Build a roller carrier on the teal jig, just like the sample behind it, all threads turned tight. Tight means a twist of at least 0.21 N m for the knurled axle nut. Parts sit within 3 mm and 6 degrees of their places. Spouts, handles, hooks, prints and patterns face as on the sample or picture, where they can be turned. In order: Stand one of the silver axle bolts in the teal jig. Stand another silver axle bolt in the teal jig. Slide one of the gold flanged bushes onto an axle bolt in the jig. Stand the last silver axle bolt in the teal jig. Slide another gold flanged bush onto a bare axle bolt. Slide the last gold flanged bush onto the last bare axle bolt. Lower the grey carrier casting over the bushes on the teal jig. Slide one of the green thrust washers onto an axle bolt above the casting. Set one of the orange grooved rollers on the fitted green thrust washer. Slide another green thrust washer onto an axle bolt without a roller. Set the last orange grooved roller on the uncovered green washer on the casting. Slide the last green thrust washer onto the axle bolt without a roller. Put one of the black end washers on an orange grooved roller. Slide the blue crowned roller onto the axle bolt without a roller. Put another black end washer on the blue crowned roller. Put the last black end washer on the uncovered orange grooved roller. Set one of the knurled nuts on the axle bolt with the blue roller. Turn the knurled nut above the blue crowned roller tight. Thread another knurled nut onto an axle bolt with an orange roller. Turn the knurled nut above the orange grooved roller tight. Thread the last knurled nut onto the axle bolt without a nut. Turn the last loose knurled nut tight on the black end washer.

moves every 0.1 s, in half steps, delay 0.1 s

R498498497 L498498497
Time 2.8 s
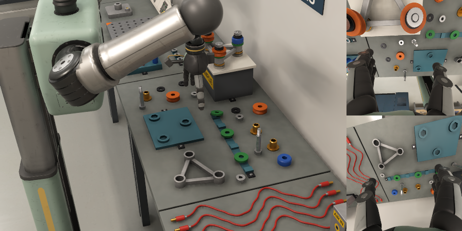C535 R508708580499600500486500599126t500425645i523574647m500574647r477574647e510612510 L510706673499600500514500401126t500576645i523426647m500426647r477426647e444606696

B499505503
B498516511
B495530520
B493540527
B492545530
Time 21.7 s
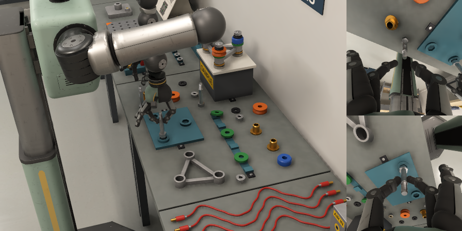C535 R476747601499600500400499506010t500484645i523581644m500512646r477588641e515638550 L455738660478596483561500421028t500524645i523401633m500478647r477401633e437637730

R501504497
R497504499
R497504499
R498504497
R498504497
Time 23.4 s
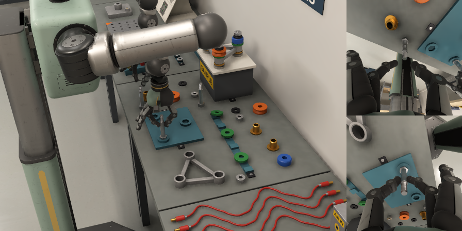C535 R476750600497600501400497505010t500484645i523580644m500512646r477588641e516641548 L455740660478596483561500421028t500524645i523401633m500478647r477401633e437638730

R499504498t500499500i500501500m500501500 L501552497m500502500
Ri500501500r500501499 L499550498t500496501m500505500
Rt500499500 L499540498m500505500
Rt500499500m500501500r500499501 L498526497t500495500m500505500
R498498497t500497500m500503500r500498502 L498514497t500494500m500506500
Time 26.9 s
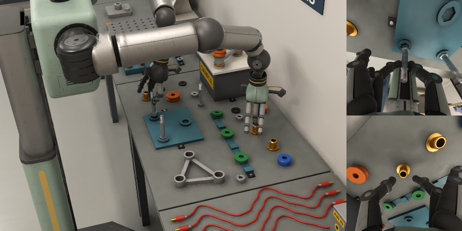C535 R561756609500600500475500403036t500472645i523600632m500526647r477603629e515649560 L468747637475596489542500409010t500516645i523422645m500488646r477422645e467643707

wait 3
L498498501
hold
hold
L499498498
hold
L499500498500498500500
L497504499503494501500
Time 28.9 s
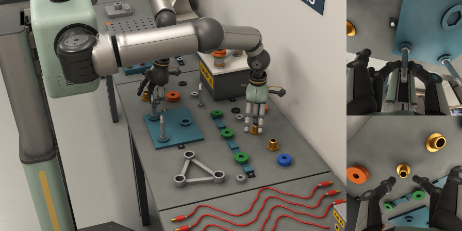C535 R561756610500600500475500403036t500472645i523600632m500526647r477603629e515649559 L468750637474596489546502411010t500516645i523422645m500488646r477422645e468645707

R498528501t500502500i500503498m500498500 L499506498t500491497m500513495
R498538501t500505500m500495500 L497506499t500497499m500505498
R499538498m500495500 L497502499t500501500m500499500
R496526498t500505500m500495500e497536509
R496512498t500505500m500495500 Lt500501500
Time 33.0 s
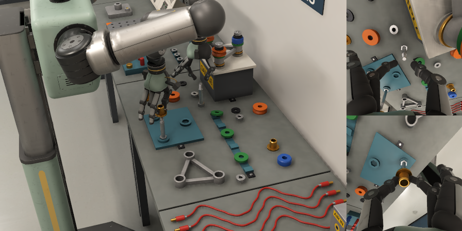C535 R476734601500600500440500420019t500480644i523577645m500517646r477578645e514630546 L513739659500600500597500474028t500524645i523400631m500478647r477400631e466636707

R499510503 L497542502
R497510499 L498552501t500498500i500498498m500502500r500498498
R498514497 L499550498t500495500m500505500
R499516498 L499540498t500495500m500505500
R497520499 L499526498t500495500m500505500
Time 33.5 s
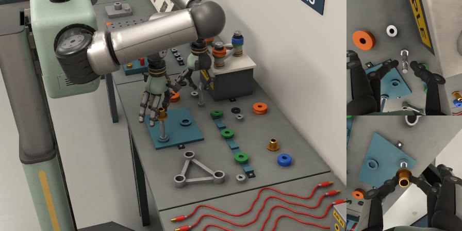C535 R477738601499600498440498420019t500480644i523577645m500517646r477578645e515633549 L513751659500600500597500474023t500521645i523400632m500481647r477400632e468643706

R497522499 L497516499t500495500m500506500
R497522499 Lt500495500m500505500
R499520498 Lt500495500m500506500
R499526498 Lt500499499m500502499
R498534497 Lt500495498i500498498m500509496r500498498
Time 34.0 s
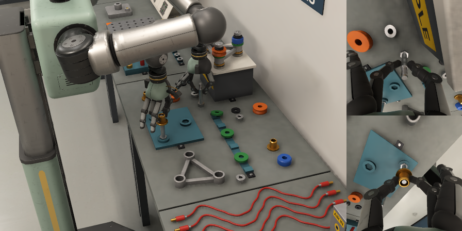C535 R477744601500600498440498420019t500480644i523577645m500517646r477578645e515638550 L513754660500600500597500474013t500516646i523400632m500486648r477400632e468646706

R497542499e503528508 L499496498t500491496i500502501m500515493r500502501
R497546499 L497488499t500488495i500505504m500518492r500505504
R499542498 L494472499500506500500i500506505r500506505e499478498
R499534498 L492458498500514500500t500488495i500504503r500504503
R499522498 L477452494500524500500i500503502r500503502
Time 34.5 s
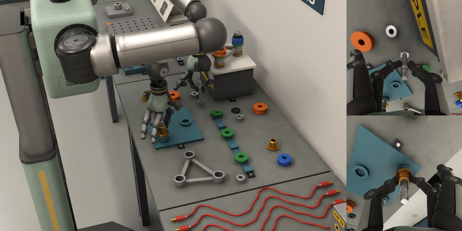C535 R477756601499600498440498420019t500480644i523577645m500517646r477578645e516646552 L513751660500600500596500471010t500516645i523408638m500488646r477408638e468643706

R496514498t500508497m500486495 L459454488500532500500
R497508499t500503499m500495498 L446464480500536500500i500502501r500502501
Rt500499500m500501500 L444476472500536500500i500503502r500503502
R499502498 L446486461501536502500
Rt500499500m500501500 L455492453501536502500i500504502r500504502
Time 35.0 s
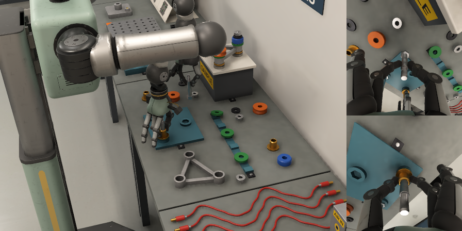C535 R476759601500600498440499420022t500479644i523577645m500519646r477578645e516649553 L501742655500600500583500444010t500516645i523412640m500488646r477412640e464636709

Rt500499500 L464496445500538500500i500502501r500502501
R498498497t500497500m500503500 L471498440500536500500
R499496498t500492500i500508496m500508500r500508496 L479500435500536500500i500503501r500503501e533494452
R499492498500502500500t500493500i500517491m500507500r500514492 L490504433500536500500
R501480494500508500500t500496500i500515492r500516491 L501508435500536500500
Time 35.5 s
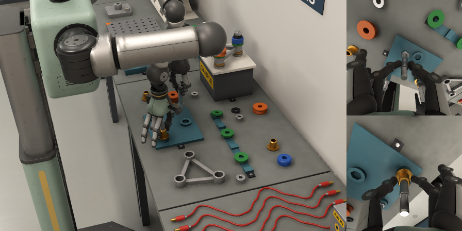C535 R477759601500600498440498420032t500474645i523581643m500524647r477581644e516649553 L493742639500600500558500418010t500516645i523416643m500488646r477416643e470635701

R508468490500516500500i500513491r500515490 L510510439500536500500i500504502r500504502
R528466477502526499500i500510492r500512491 L515516450500536500500i500505502r500505502
R549470461500532500500i500509493 L513522465500534500500
R566478455500534500500r500505496 L507516481500520500500
R575484458500536500500 L503506493
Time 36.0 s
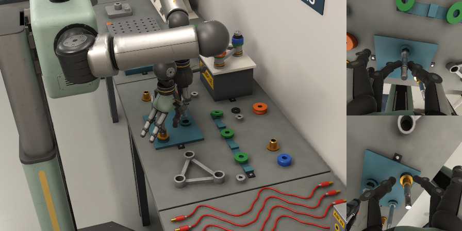C535 R485751595499600499424499435037t500472645i523601630m500527647r477601631e517644543 L497746626499600501529501404010t500516645i523422645m500488646r477422645e478637687

R577490464500536500500
R577494469500536500500e492492441
R581496471499536498500e493492449
R582496473501536497500e493496459
R581496478502536499500e494500468
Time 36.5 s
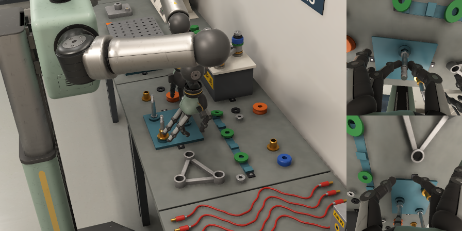C535 R507750586499600499407499464037t500472645i523602629m500527647r477602630e515641524 L497747626500600500528500404010t500516645i523423645m500488646r477423645e479637687

R584498479500536500500e496504479
R585500483500536500500e498506494
R583500489499536498500
R584500490501536497500
R584500493501534497500
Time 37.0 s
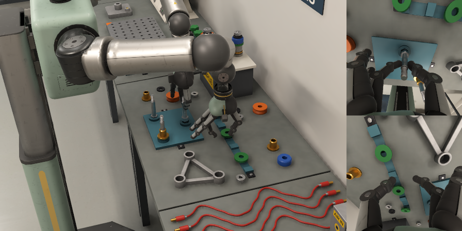C535 R531750581499600500400499498037t500472645i523602629m500527647r477602630e514642519 L497747626500600500528500404010t500516645i523423645m500488646r477423645e479637687

R585502495500536500500
R585502499500536500500
R584502505501534497500
R585504509501536497500
R583506513499536498500
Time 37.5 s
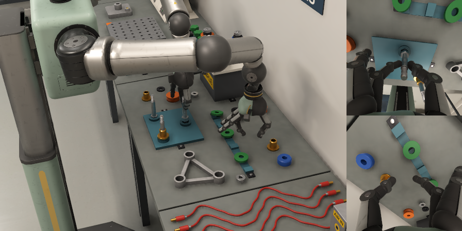C535 R555751581499600500405499531037t500472645i523602629m500527647r477602630e516646525 L497747626500600500528500404010t500516645i523423645m500488646r477423645e479637687

R577508516499536498500
R561516517501536497500
R543520515501534497500
R519512507499520498500
R503504501
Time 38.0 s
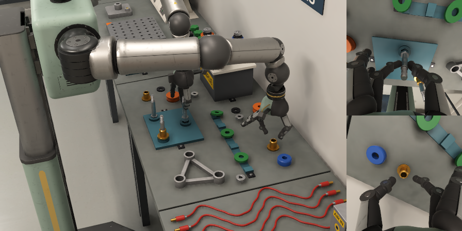C535 R572756586499600500420499560037t500472645i523602629m500527647r477602630e517654543 L497747626500600500528500404010t500516645i523423645m500488646r477423645e479637687

R497500499
hold
L497498499
hold
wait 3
R494496502
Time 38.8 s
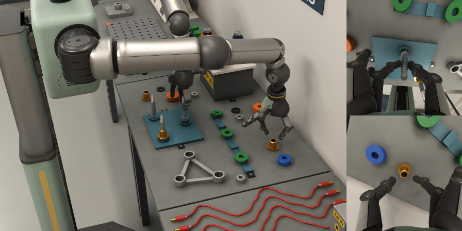C535 R572756586500600500420500560037t500472645i523602629m500527647r477602630e517655544 L497747626500600500528500404010t500516645i523423645m500488646r477423645e479637687

L497498502
hold
hold
hold
R496498498 L500502500503502501500
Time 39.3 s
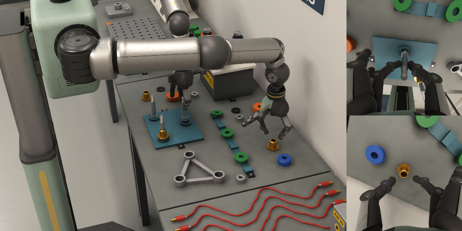C535 R572756586500600500420500560037t500472645i523602629m500527647r477602630e517654544 L497747626500600500528500404010t500516645i523423645m500488646r477423645e479637687

L502506499504504502500
L500506500502504503500
L498506501
L498506501
L497504499
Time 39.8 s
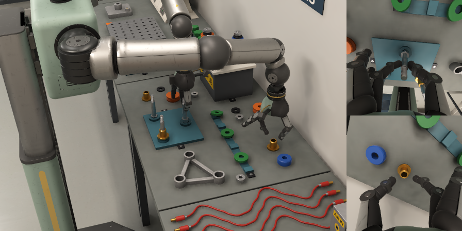C535 R572756586500600500420500560037t500472645i523602629m500527647r477602630e517654544 L497749626498600502526503403010t500516645i523423645m500488646r477423645e480638685

L497504499
L498504501
hold
hold
hold
R496512501 L496500501
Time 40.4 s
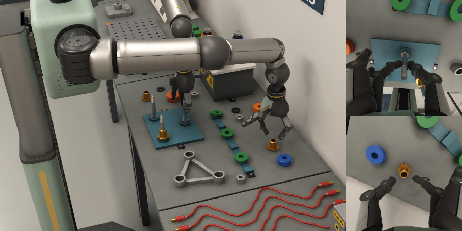C535 R572756586500600500420500560037t500472645i523602629m500527647r477602630e517654544 L497750626498600502526503403010t500516645i523423645m500488646r477423645e480640685

R497526499t500501500m500498500 L496504501t500491497m500513495
R497536499t500504500m500495500 L497506499t500497499m500505498
R498536501 Lt500501500m500499500
R496528501t500504500m500495500 L498502501
R496512501t500504500m500495500 Lt500501500
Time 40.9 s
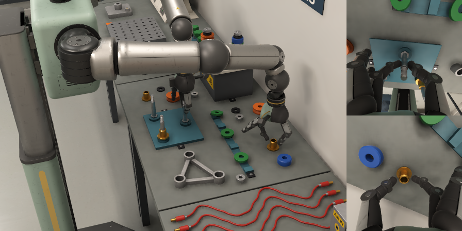C535 R572763586500600500420500560031t500474645i523602629m500523647r477602630e516659547 L497751626498600502526502403012t500516645i523423645m500486647r477423645e480640684

R497502499t500504500m500495500 L496500501t500501500m500499500
Rt500504500m500495500 L496498501t500503500m500497500
Rt500501500m500498500 L497496499t500508500i500492496m500492500r500492496
Rt500503499m500493498 L498490501i500486492r500486492
R497494499t500507498i500496503m500487495r500497502 L498474501t500504500i500486492m500495500r500486492
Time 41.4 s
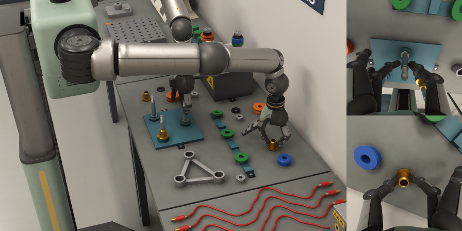C535 R572765586500600500420500560023t500478645i523602629m500519647r477602630e516661547 L497751626498600502526503403019t500520645i523421644m500483647r477421644e480640685

R497488499t500511496i500493506m500482492r500494505 L497454499t500501500i500487492m500499500r500487492
R496470501502496499500m500484493r500492506e502478499 L496436501500498500500t500502500i500490494m500497500r500490494e488454503
R493450500502492499500t500512496i500494505m500484494r500494505 L492426505500494500500t500504500i500492494m500495500r500492494
R485422503500486500500i500494505r500496503 L477440527499488503500i500494495r500494495
R475404509500482500500i500494505 L459462551498484504500
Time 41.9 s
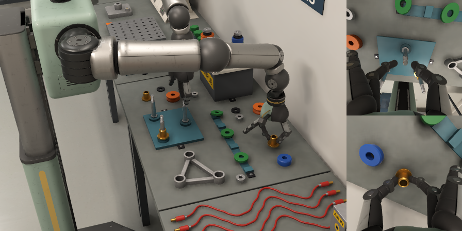C535 R572760586500600500418500558020t500479644i523596635m500516646r477591639e517656544 L497738627498600502528503404031t500525645i523401632m500476647r477401632e477631687

R458404523500478500500r500499501 L445486574498482504500
R436416534498478501500 L437500586498480504500
R422436541498478501500 L434510589498482504500i500496496r500496496
R412452545500478500500 L432516587498482504500
R407464548500478500500e493462504 L434520586498480504500e424516581
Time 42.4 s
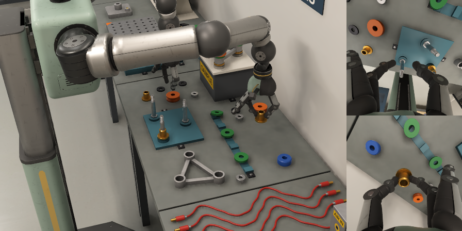C535 R559737593500600500409500541020t500479644i523588641m500517646r477589640e516640536 L483735646495600499544502410037t500528645i523401632m500473647r477401632e463630708

R406472549500478500500e493458519 L434522586498480501500
R401480550501478502500e494468523 L434528586498482501500
R403486549499480503500 L436534582498482504500
R404488551500478500500 L445546574498482504500
R403490549500478500500 L454558561498482504500e419560543
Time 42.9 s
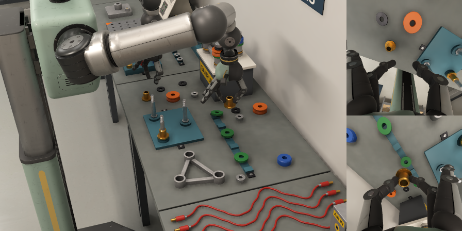C535 R533731606500600500402500521020t500479644i523588641m500517646r477589640e515631539 L465742669493600495559500419037t500528645i523401633m500473647r477401633e438637729

R403494549501478502500 L470560539499480503500e448558527
R405496548501478502500 L488552518498482501500e476544511
R405502548500478500500 L497530502500490500500e493528504
R408506546500478500500 L498512497500496500500e498518501
R431512533501478502500
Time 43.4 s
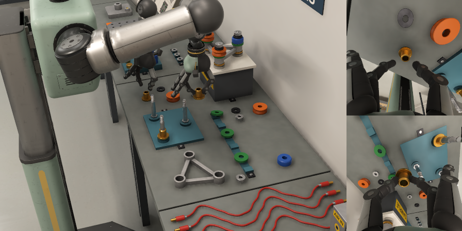C535 R507730620501600500400501500020t500479644i523588641m500517646r477589640e514630551 L458756678491599492571500429037t500528645i523401633m500473647r477401633e425650736

R455518519501480502500
R478516507500488500500
R494508499500496500500
hold
hold
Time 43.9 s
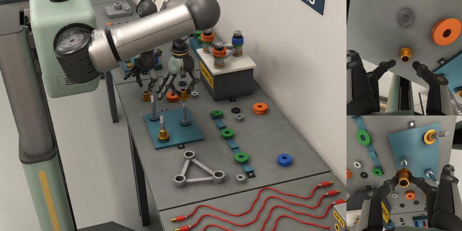C535 R497734625500600500401500486020t500479644i523588641m500517646r477589640e512632559 L458756678491599491571500430037t500528645i523401633m500473647r477401633e425651736

L499498498
hold
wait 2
R499498496 L499498496
R501498494
hold
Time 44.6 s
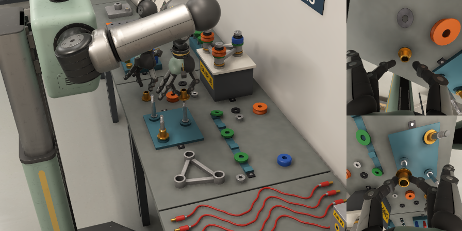C535 R497734625500600500401500486020t500479644i523588641m500517646r477589640e513632559 L458756678491599491571500430037t500528645i523401633m500473647r477401633e425651736

L498498497
hold
hold
R497502499
R497506499
R498508497
